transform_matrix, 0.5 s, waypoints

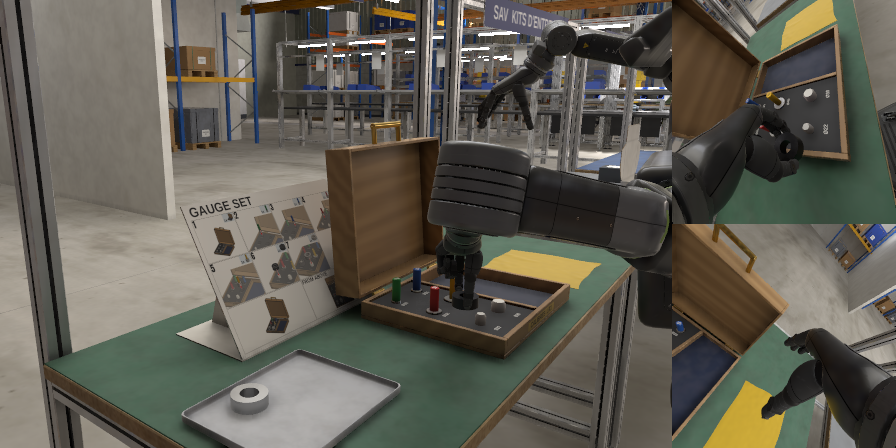R 436 -333 390, 0 0 -100, 100 0 0, 96, tips 15 -12 123, 21 106 124, 4 106 125, -13 107 122, -28 104 102. L 367 103 103, 0 1 -100, -42 91 1, 40, tips 16 -18 124, 24 -73 125, 6 -74 125, -10 -43 56, -22 -42 51. Base. Camera 44 1071 473, 51 -83 -23, -85 -53 0
right matrix: 0.000 1.000 -0.002 0.436 1.000 0.000 0.002 -0.333 0.002 -0.002 -1.000 0.390; gripper: 0.096; thumb: 0.015 -0.012 0.123; index: 0.021 0.106 0.124; middle: 0.004 0.106 0.125; ring: -0.013 0.107 0.122; little: -0.028 0.104 0.102
left matrix: -0.906 -0.423 -0.003 0.367 -0.423 0.906 0.007 0.103 -0.001 0.008 -1.000 0.103; gripper: 0.040; thumb: 0.016 -0.018 0.124; index: 0.024 -0.073 0.125; middle: 0.006 -0.074 0.125; ring: -0.010 -0.043 0.056; little: -0.022 -0.042 0.051
base: 0.000 0.000 0.000

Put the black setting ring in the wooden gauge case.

right matrix: 0.000 1.000 -0.002 0.436 1.000 0.000 0.003 -0.334 0.003 -0.002 -1.000 0.389
left matrix: -0.915 -0.403 -0.001 0.351 -0.403 0.915 0.005 0.054 -0.001 0.005 -1.000 0.100; gripper: 0.025; thumb: 0.015 -0.034 0.121; index: 0.023 -0.066 0.124; middle: 0.006 -0.066 0.123; ring: -0.011 -0.043 0.056; little: -0.022 -0.041 0.051
